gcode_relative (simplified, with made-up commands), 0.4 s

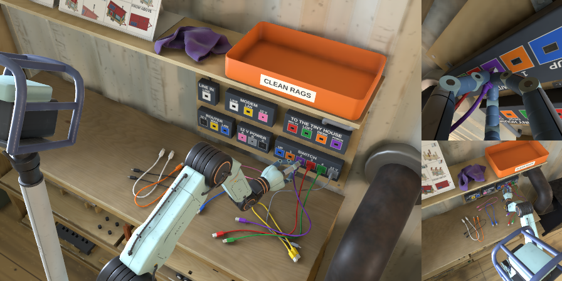R 705 -172 140, 93 -38 -1, 16 37 92, 5, tips 0 -11 146, 5 3 144, -12 8 147. Base. Camera -358 -457 1298, 61 37 -70, 52 -86 0

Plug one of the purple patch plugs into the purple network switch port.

G91 G1 X3.3 Y0.0 Z0.7 A0.0 B0.0 C0.0 S0.0
M100 (thumb) 0.0 2.0 -1.0
M100 (index) -3.1 -2.0 -1.1
M100 (middle) 3.8 -1.2 -2.0
